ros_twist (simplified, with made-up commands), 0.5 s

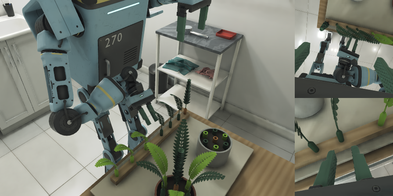R 342 -107 77, 78 -18 -60, -22 -98 1, 27. L 431 -28 455, 0 0 -100, 0 -100 0, 110. Base. Camera 770 -639 730, -51 60 -62, 76 65 0

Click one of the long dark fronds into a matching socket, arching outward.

right_twist: {linear: {x: 0.023, y: -0.002, z: -0.016}, angular: {x: 0.00, y: 0.00, z: 0.00}}
right_gripper: {position: 0.027}
left_twist: {linear: {x: 0.000, y: 0.000, z: 0.000}, angular: {x: 0.00, y: 0.00, z: 0.00}}
left_gripper: {position: 0.110}
cmd_vel: {linear: {x: 0.000, y: 0.000}, angular: {z: 0.000}}
